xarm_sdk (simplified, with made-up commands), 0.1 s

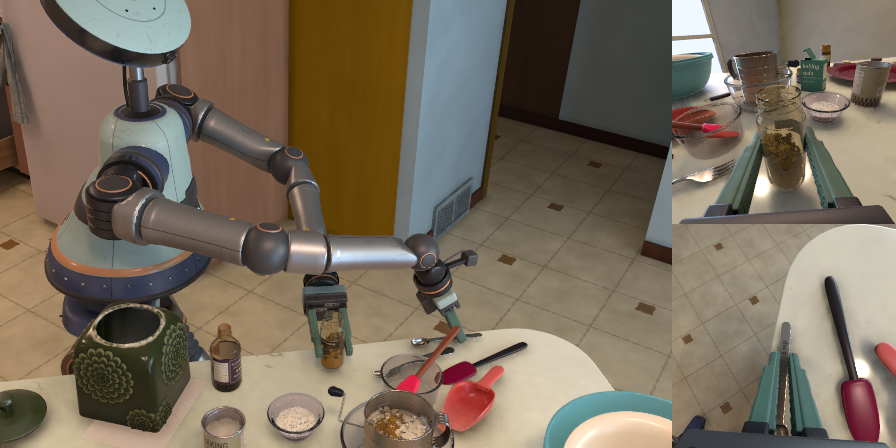R 692 -194 15, 41 15 -90, 36 -93 0, 10. L 451 -322 61, 21 -95 -24, -98 -22 1, 44. Camera 483 -1457 982, -3 86 -50, 100 5 4
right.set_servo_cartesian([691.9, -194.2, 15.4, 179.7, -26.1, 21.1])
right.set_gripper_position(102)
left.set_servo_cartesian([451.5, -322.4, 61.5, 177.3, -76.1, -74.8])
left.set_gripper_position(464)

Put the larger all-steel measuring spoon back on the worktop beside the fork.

right.set_servo_cartesian([691.6, -193.9, 15.9, 179.8, -26.1, 21.1])
right.set_gripper_position(4)
left.set_servo_cartesian([455.7, -338.5, 52.5, 176.8, -76.1, -74.0])
left.set_gripper_position(363)
